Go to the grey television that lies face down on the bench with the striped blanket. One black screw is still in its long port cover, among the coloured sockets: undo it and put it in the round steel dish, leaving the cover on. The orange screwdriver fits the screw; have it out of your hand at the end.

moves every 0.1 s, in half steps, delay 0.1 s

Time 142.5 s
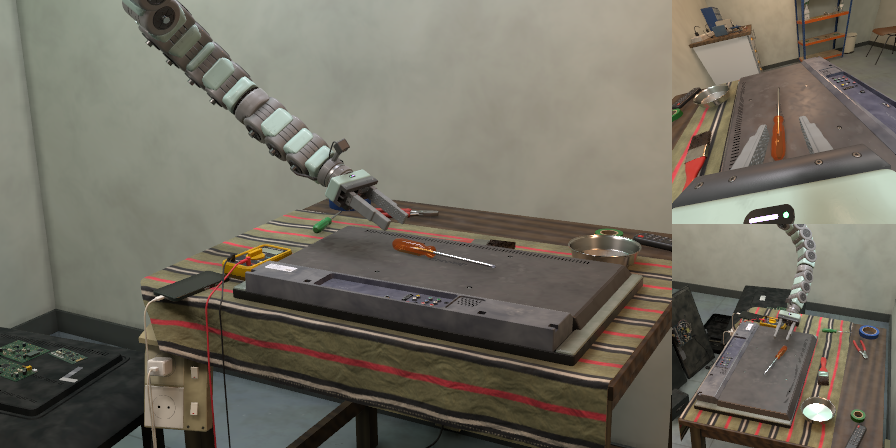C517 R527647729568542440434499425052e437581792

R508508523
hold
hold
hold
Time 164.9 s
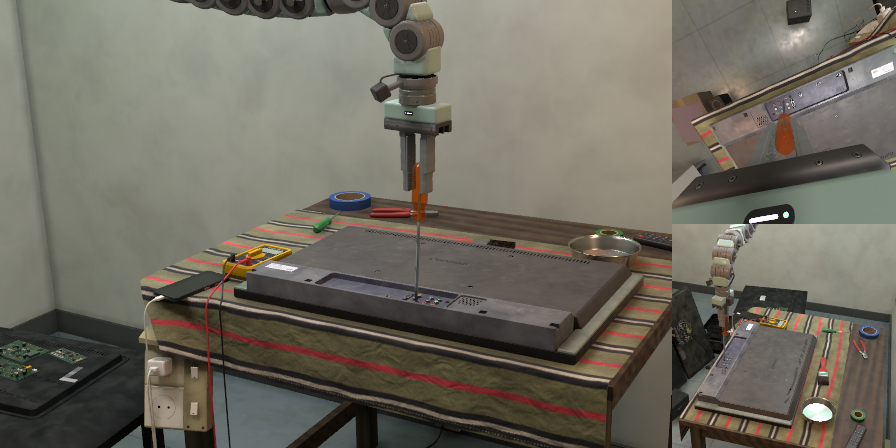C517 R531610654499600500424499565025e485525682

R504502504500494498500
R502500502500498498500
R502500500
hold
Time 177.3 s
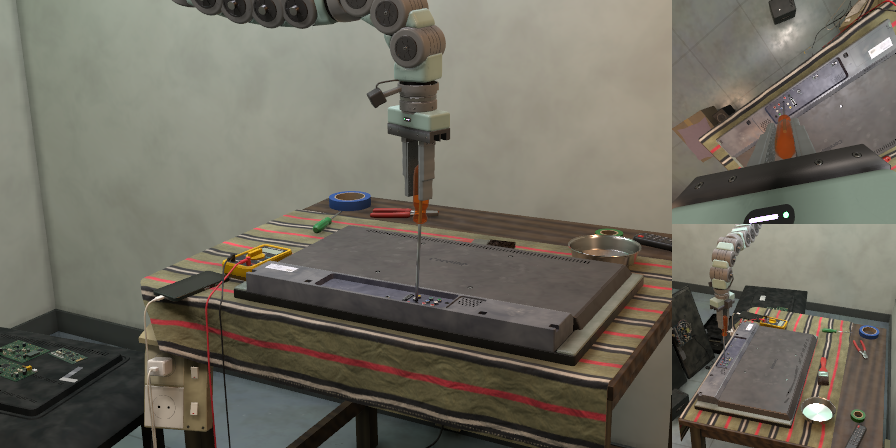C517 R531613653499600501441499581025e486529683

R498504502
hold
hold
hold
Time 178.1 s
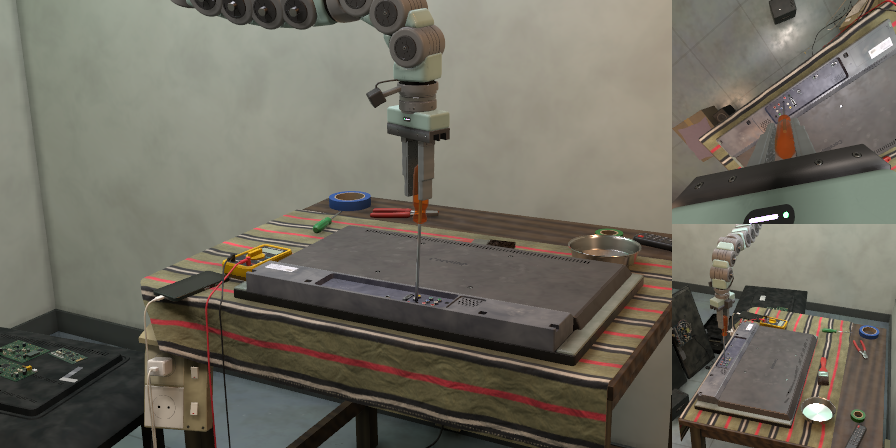C517 R531613653499600501441499581025e486529683

hold
R496502502 B501500500
R492502505 B504500500
R485502509 B507500500
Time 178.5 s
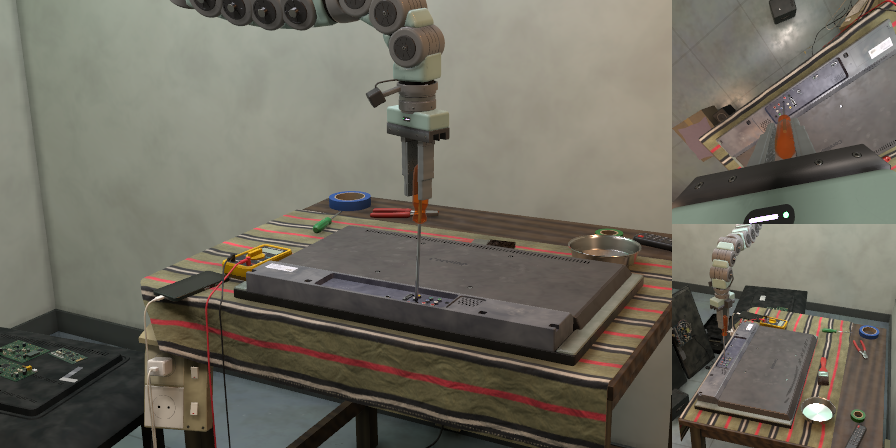C517 R531613653500600501441499581025e486531684

R481502513 B510500500
R479502514 B512500500
R479502514 B512500500
R481502513 B511500500
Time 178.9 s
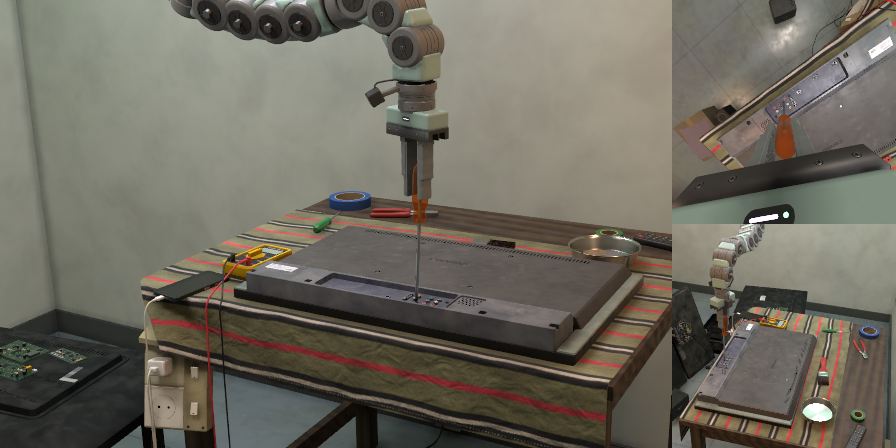C517 R531613654500600501441499581025e488536687

R485502509 B508500500
R492502505 B505500500
R494502502
hold
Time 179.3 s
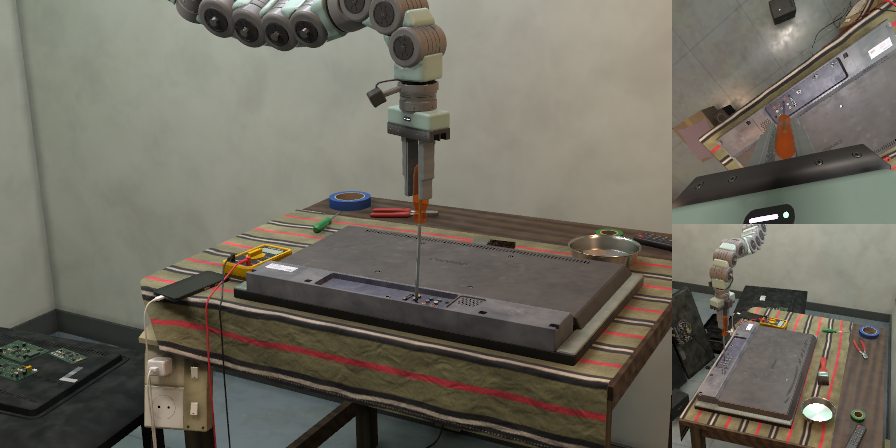C517 R531613653499600501441499581025e490537688

hold
hold
R500500500500500500500
R500500500500500500505
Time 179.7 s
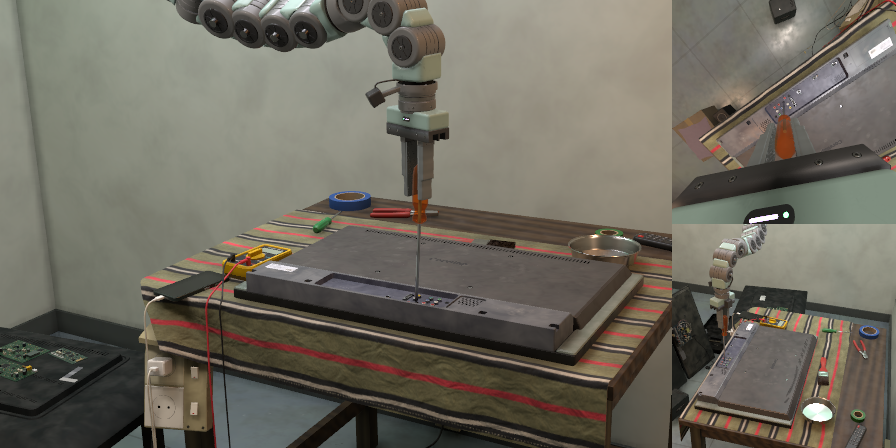C517 R531613653500600501441499581025e490538689

hold
R502500500
Re496490494
R500502500
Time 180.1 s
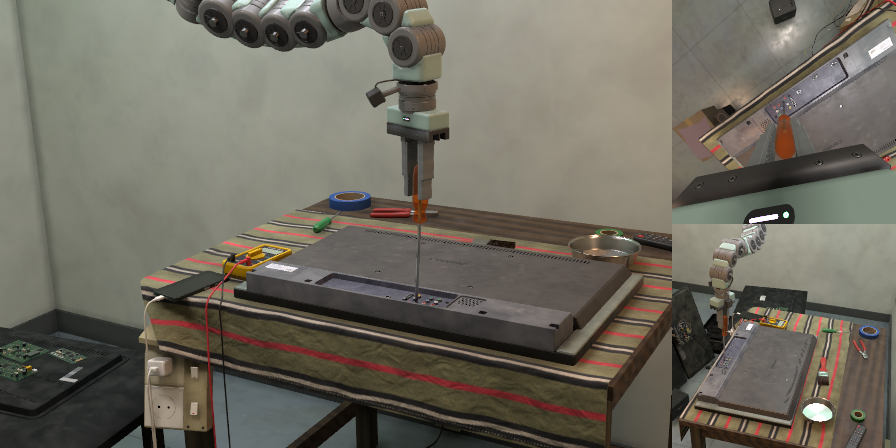C517 R531613653499600501441499581025e490537688

Re493490491
R500504500
R500504500e493490489
R500506500e495492488
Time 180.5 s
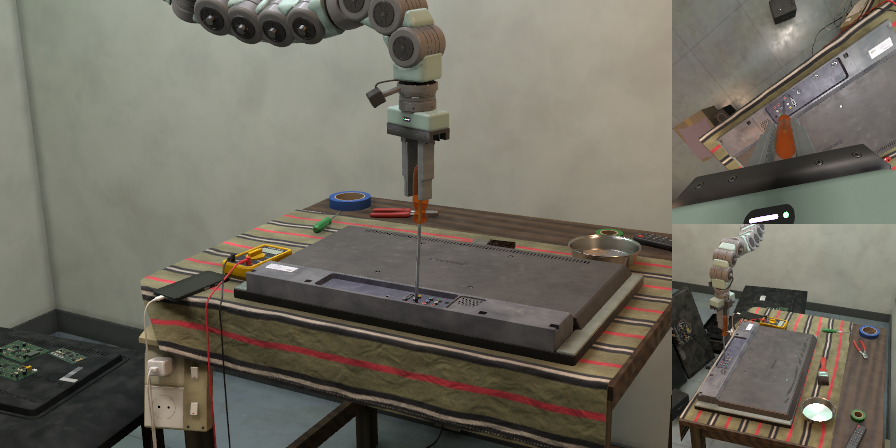C517 R531613653499600501441499581025e488535687

R500514500e493498489
R500520502
R498520502
hold
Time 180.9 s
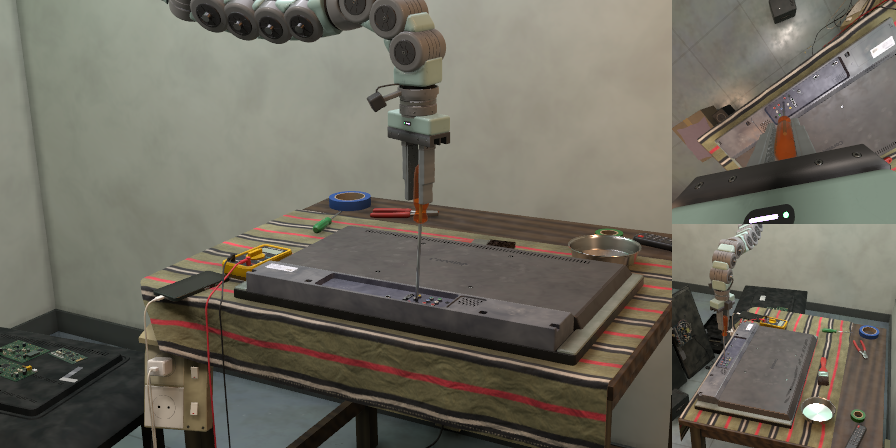C517 R531615653499600501441499581025e488534685

hold
hold
R498510502500500500490
hold
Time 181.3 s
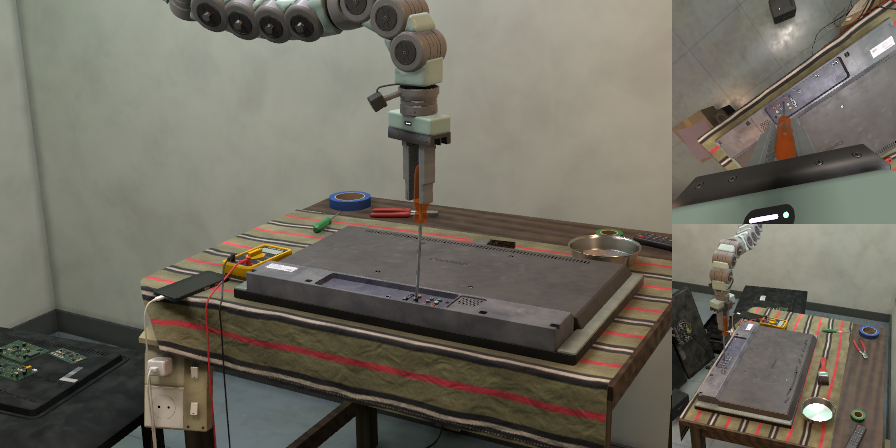C517 R531615653499600501441499581025e488534685

hold
R498510502
R498512502
R498512502500498498500
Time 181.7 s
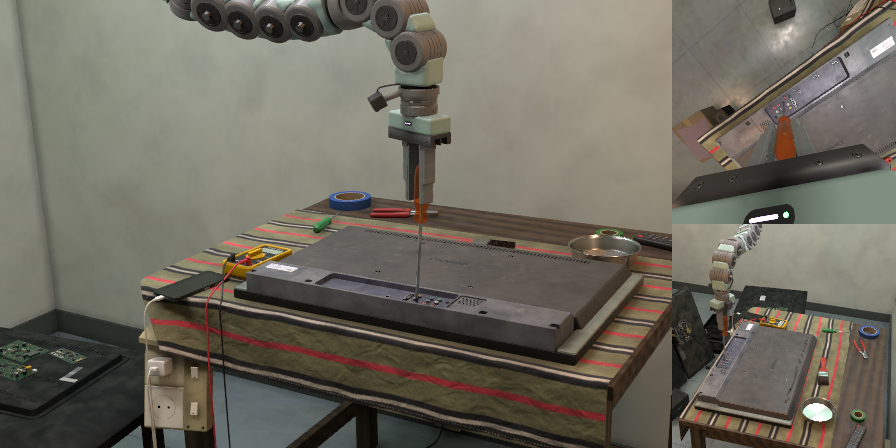C517 R531615653499600501441498581025e488534684

R498514502500488498500
R498514502500476500500
R498514504500462500500
R496514504500448498500
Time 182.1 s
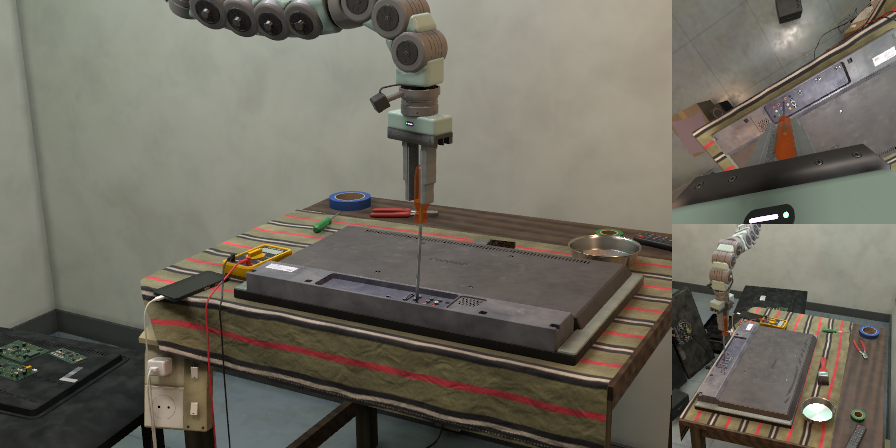C517 R531615653499600502429498570025e487532683

R494514504500440498500
R494514504500436498500e490500497
R494514504500430498500e493510508
R494514504498424500500e497510512
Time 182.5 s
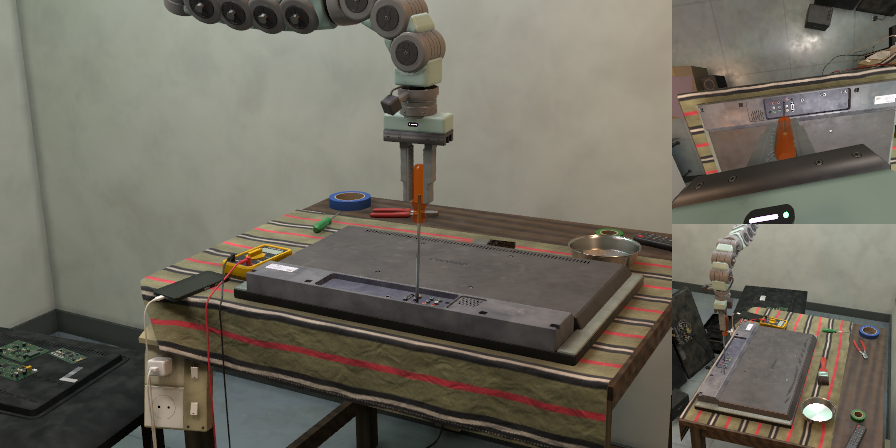C517 R531615654499600501405499533025e486531682

R492514501498414500500e494504504
R492514499500412500500e493508508
R492514497500440500500e497514510
Re499512510
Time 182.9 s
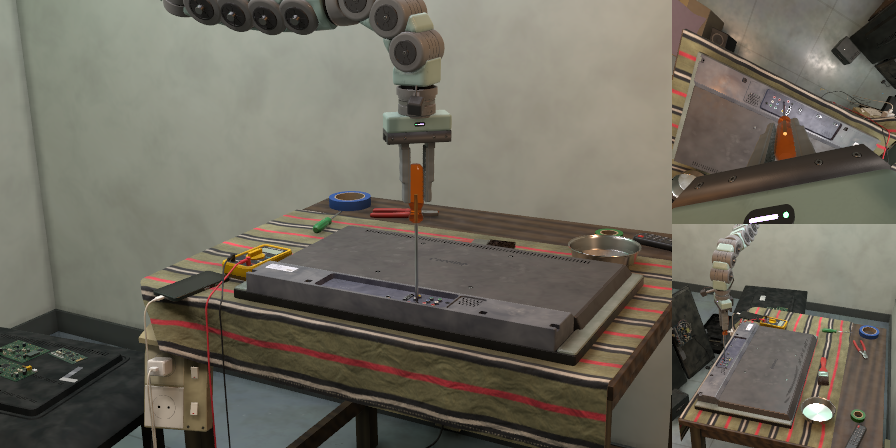C517 R530615654499600501402499480025e486531683

hold
hold
R496516502498482500500
R496516504498464500500e492502505
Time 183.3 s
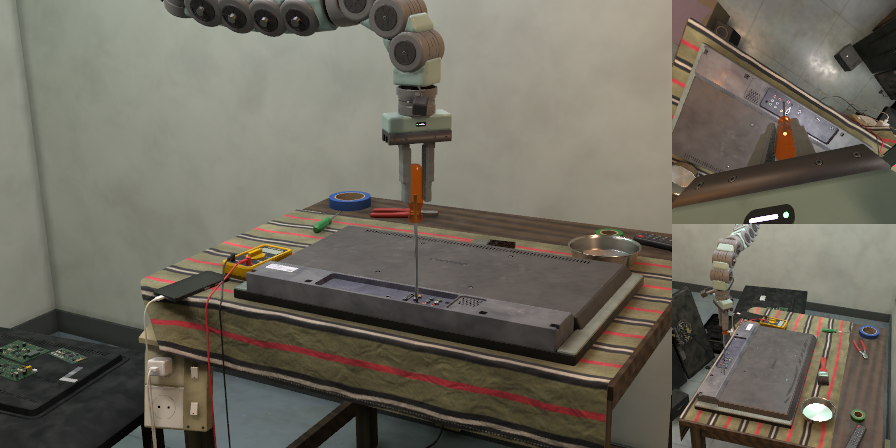C517 R530615654498600501403499474025e486531682

R494516504498446498500e495514512
R494516502498430498500e493512510
R494516502498414500500e499514512
R494514500498404500500e499514512
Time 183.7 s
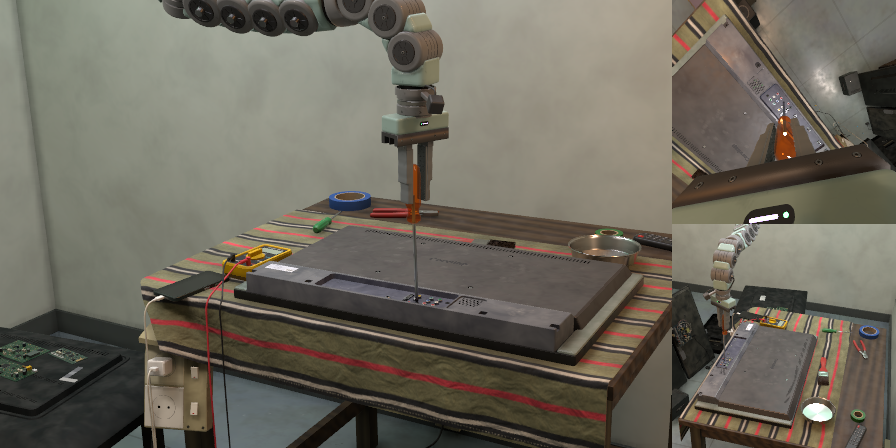C517 R529615654498600500426499433025e485531684

R496516500498398498500e495512508
R496516496500394498500e492508499
R496514496500394498500e494508498
R498516496498392498500e494510504
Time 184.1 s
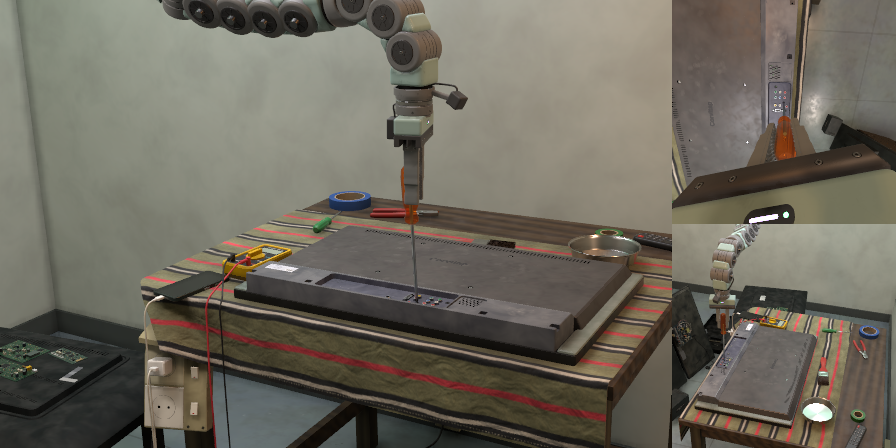C517 R529615653499600500500500400025e485532683

R500516498498392498500e496510504
R500514496500400498500e494508502
R500516498498436498500
R500516502498474498500
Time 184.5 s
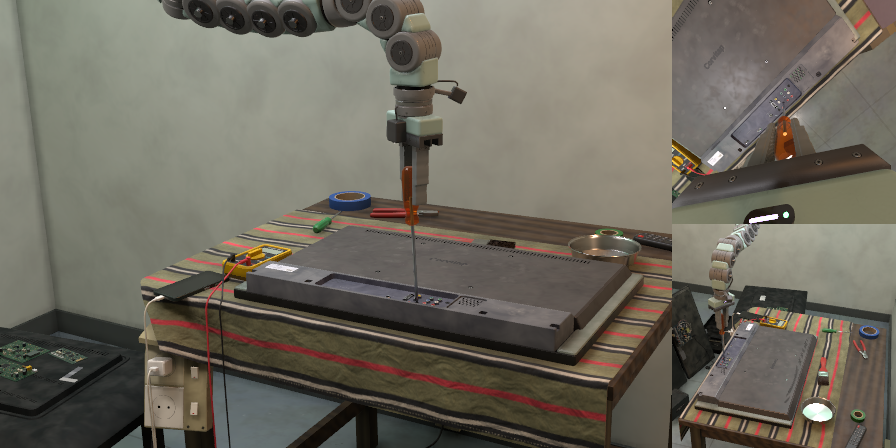C517 R529615652499600500553500415025e485531682

R500516502498492498500
hold
hold
R498512502500464498500e495512510
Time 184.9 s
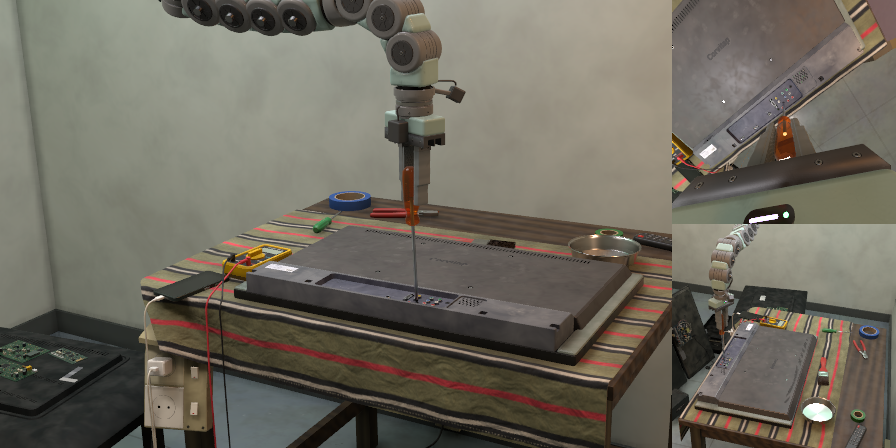C517 R529615652499600500554501416025e485531682

R498510500500428498500e496508504
R500510500500406498500e496502496
R502510500500398500500e501498492
R502510500500396500500e500500496
